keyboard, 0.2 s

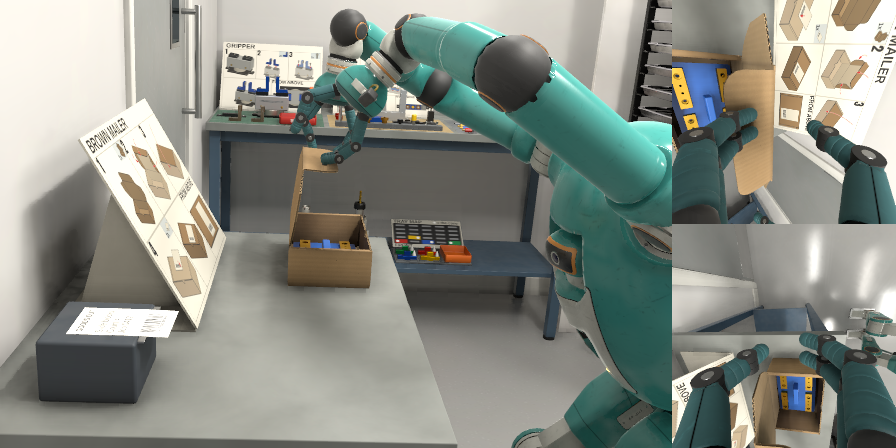R -6 279 1496, -14 99 0, 99 14 3, 33, tips 0 -25 145, 12 25 146, -12 25 146. L -27 220 1232, -67 74 -2, -74 -67 -4, 54, tips 0 34 145, 12 -37 147, -12 -37 147. Base. Camera 451, 1 28 96, 100 -5 0

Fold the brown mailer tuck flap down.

L> a4 f9 l5 z4 index 0 1 0 middle 0 1 0
